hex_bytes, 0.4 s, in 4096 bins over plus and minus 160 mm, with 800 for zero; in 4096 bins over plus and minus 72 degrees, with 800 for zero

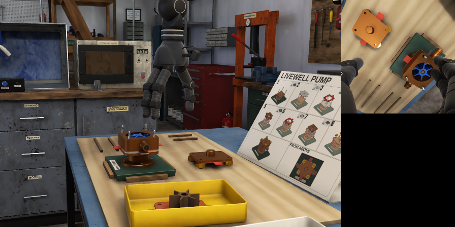R 4 157 1063, 0 100 0, -64 0 -77, 142, tips 0 -83 177, 15 81 178, -15 81 178. Base. Camera 331, 0 16 99, 100 -1 0

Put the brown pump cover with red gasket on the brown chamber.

A534B597B7FD7FE51C115800800800800800800800800800800800800
